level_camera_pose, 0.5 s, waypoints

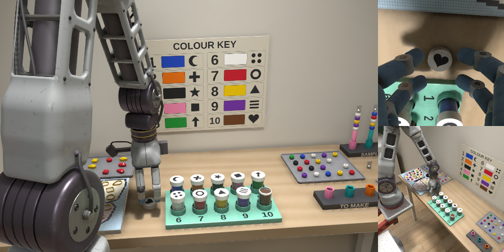R -113 497 755, 0 100 1, -15 -1 99, 37, tips 19 -27 147, 18 27 146, -18 26 147, -18 -26 147. Camera 537, -1 39 92, 100 3 0
R472624439500600501485499599037t500500500i500500500m500500500r500500500

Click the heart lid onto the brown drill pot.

R472630438500600501485499599027t500505500i500495500m500495500r500505500
